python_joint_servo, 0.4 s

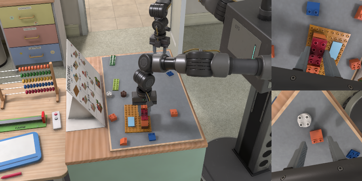R joints 104 82 -124 125 -73 -9 84, 323 -489 863, 0 0 -100, -74 67 0, 48. L joints 98 -16 -125 53 -64 27 56, 593 -32 893, 0 0 -100, 95 -30 0, 31. Torso joints 732. Base. Camera 1001 1051 2035, -24 -72 -65, -94 34 -2
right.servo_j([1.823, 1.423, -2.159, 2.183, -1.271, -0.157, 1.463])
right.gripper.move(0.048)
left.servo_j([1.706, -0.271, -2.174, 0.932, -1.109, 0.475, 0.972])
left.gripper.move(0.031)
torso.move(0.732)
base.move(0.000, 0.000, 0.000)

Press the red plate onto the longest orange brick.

right.servo_j([1.822, 1.418, -2.158, 2.177, -1.270, -0.154, 1.463])
left.servo_j([1.689, -0.277, -2.187, 0.908, -1.101, 0.477, 0.963])
left.gripper.move(0.000)
